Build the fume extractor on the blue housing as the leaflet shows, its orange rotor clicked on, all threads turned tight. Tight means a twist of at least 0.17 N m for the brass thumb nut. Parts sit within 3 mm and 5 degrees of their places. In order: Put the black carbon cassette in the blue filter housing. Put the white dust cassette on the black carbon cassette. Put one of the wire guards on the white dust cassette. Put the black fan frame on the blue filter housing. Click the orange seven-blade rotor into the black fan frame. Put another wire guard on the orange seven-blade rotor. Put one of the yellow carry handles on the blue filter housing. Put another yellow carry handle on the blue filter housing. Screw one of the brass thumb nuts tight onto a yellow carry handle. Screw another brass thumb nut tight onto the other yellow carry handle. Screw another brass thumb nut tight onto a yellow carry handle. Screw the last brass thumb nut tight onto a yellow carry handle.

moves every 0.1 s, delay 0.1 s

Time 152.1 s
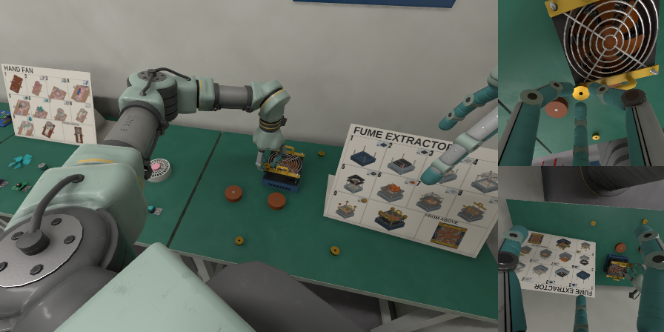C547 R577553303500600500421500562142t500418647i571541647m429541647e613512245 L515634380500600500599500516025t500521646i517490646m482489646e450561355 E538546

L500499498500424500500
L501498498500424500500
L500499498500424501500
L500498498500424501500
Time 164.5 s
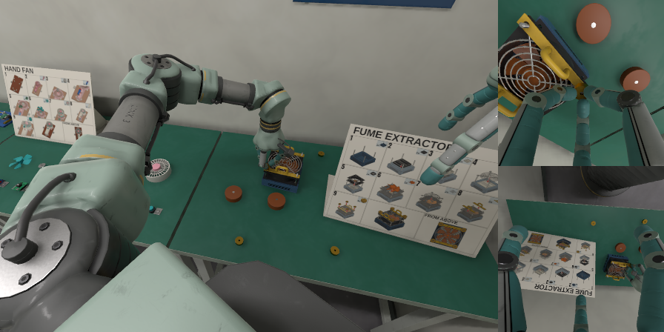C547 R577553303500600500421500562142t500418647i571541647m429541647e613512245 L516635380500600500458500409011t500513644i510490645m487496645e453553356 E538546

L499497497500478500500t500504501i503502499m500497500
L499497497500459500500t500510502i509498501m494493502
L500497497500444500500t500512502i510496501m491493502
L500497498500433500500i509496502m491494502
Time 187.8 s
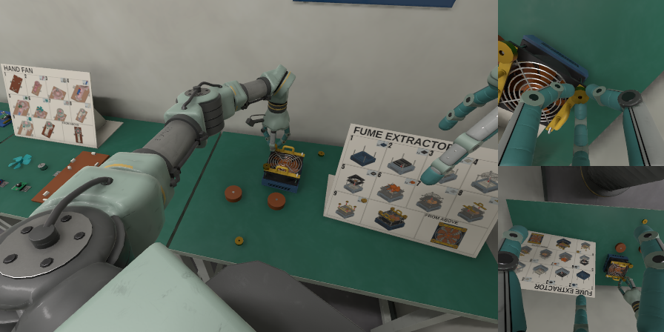C547 R577553303500600500421500562142t500418647i571541647m429541647e613512245 L523635405500600500445501584019t500516646i515490646m484490646e474568354 E538546

L500498498501575500500
L500498498500575500500
L501499498500576501500t499494497i493505496m513503494
L501499497501576501500t499493497i493507496m515501494
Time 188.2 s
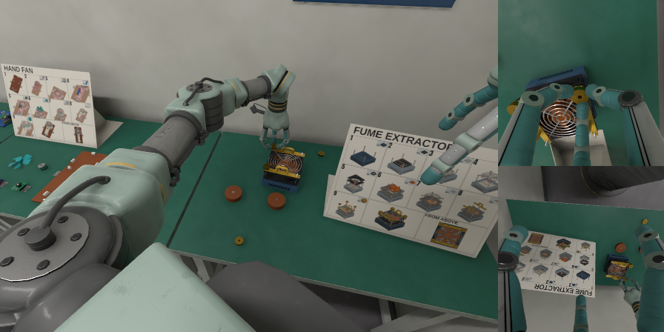C547 R577553303500600500421500562142t500418647i571541647m429541647e613512245 L523635405501600499529500596019t500516646i515489646m484492646e475566354 E538546

L501498497501576500500
L500498497501576500500m515503494
L500498497500576500500t499493497i491505496m514504494
L500498497500576500500
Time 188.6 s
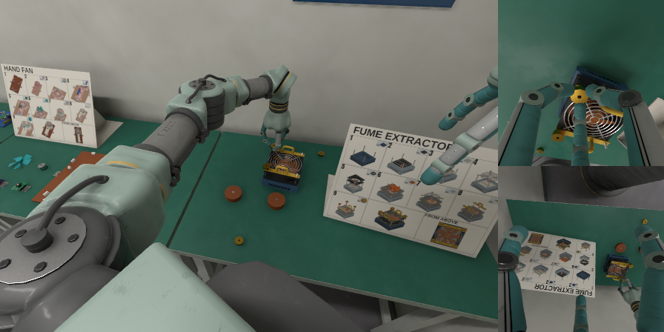C547 R577553303500600500421500562142t500418647i571541647m429541647e613512245 L524635405500600500592500538019t500516646i516491646m485490646e475564354 E538546

L500498498500576500500
L500498497501576500500
L499498497501576500500
L499498497500576500500e503501498
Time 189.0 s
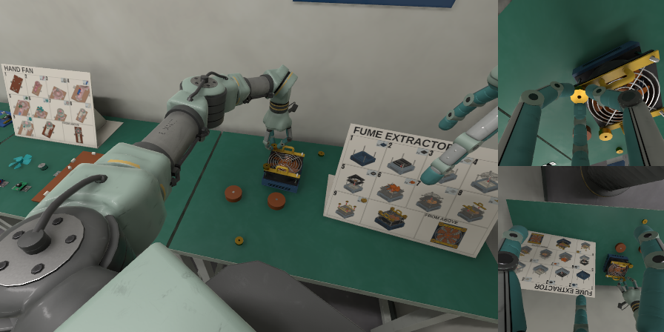C547 R577553303500600500421500562142t500418647i571541647m429541647e613512245 L524635404500600500588500453019t500516646i516491646m485490646e475562354 E538546

L499498498500576500500
L499498498500575500500
L499498498500571500500
L499498498500551500500i490504496m513505494
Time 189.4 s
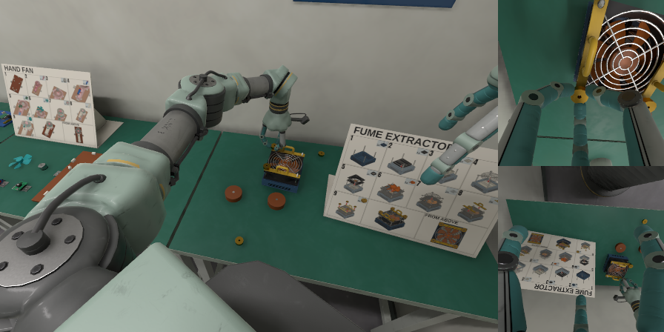C547 R577553303500600500421500562142t500418647i571541647m429541647e613512245 L524635404500600500521500402019t500516646i516491646m485490646e475562354 E538546

L500498498500528500500
hold
hold
hold
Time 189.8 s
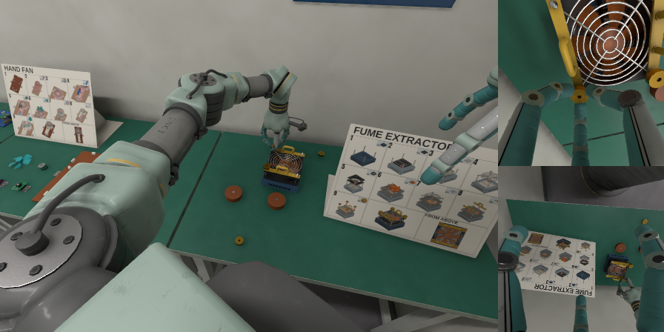C547 R577553303500600500421500562142t500418647i571541647m429541647e613512245 L524635404500600500497500400019t500516646i516490646m485490646e475561354 E538546

hold
hold
L500496499500490500500t500496498i494502497m508503496
L500494500500478500500t500499500i499500500m501501500
L500494500500458500500t500501500i501499500m499499500
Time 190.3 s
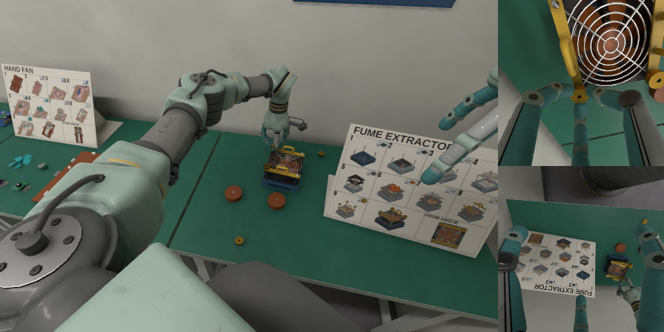C547 R577553303500600500421500562142t500418647i571541647m429541647e613512245 L524635404500600499506499400020t500517646i517491646m485490647e475561354 E538546

L500494499501442500500t500502500i501498500m498499500
L499496498501431500500
L499498497500427500500
L499499498500426500500
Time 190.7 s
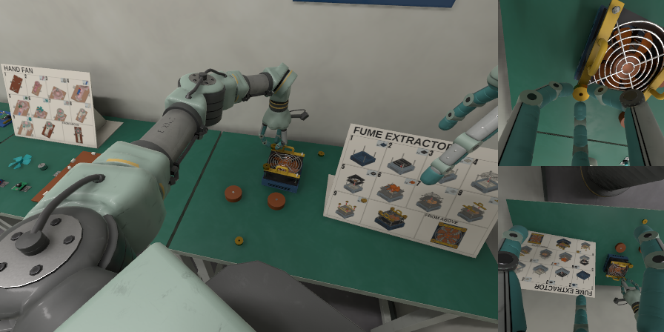C547 R577553303500600500421500562142t500418647i571541647m429541647e613512245 L523634405500600500570500429024t500518646i517489647m483489647e475561354 E538546

L499498498500425500500
L500498497500425500500t500501500i500501500
L500498497500425500500
L500499497500425500500
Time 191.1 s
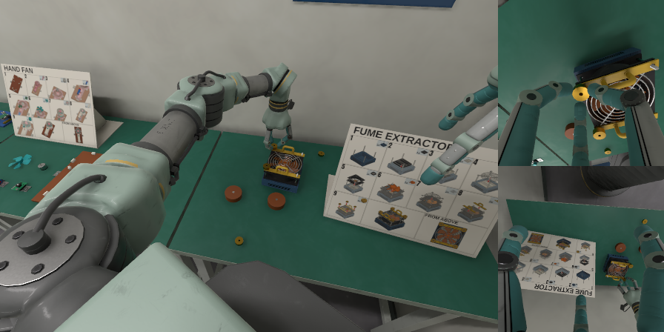C547 R577553303500600500421500562142t500418647i571541647m429541647e613512245 L523634405500600499600500497024t500519646i518489647m483489647e475562354 E538546

L499498498500426500500t500501500e505509498
L499498498500426500500m499501500
L499498498500425500500
L500499498500425500500
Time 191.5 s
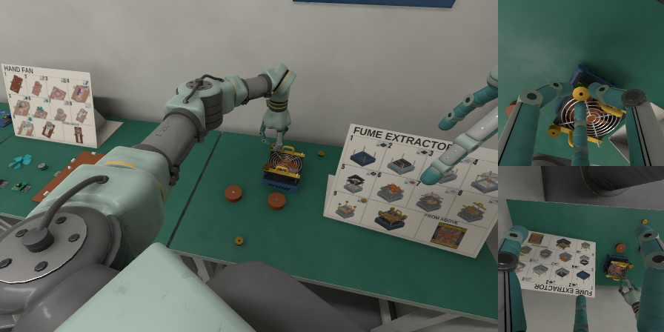C547 R577553303500600500421500562142t500418647i571541647m429541647e613512245 L523634405501600500558500581025t500520646i518490646m482490647e474565354 E538546

L500499497500425501500
L500498498501425501500
L500498497500425500500
L500498497500425500500
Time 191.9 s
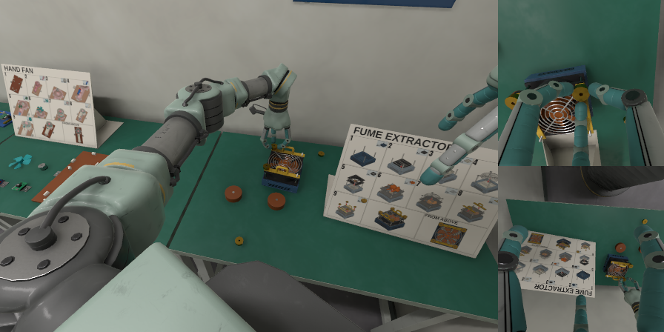C547 R577553303500600500421500562142t500418647i571541647m429541647e613512245 L523634405500600500486500599025t500520646i518490646m482490647e474566354 E538546

L499498498500426500500
L500498498500426500500
L500498498500425500500
L500498498500425500500
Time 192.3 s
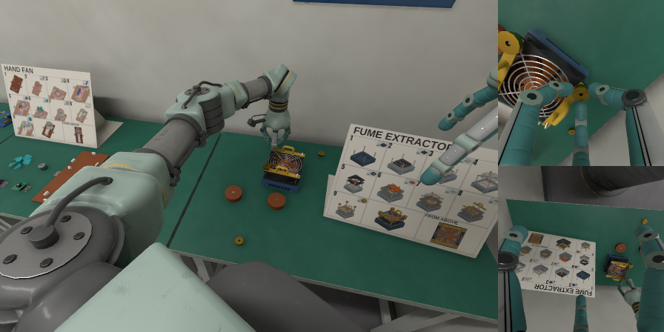C547 R577553303500600500421500562142t500418647i571541647m429541647e613512245 L523634405500600500410500544025t500520646i518490646m482490646e474568353 E538546

L500498497500425500500e508510497
L499498497500425500500
L500498497500425500500
L500499498500426500500
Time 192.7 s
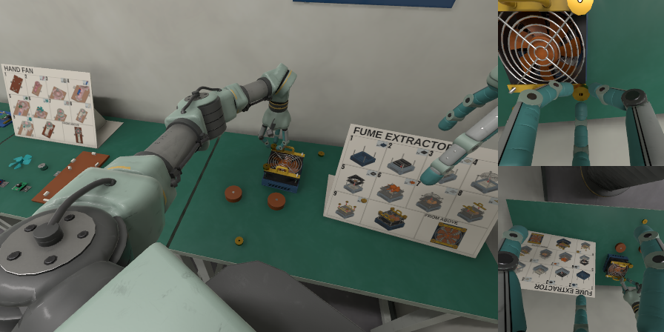C547 R577553303500600500421500562142t500418647i571541647m429541647e613512245 L523634404500600500409500459025t500520646i518490646m482490646e474571353 E538546

L500498498500430500500
L500499498500450500500
L500498498500472500500
hold
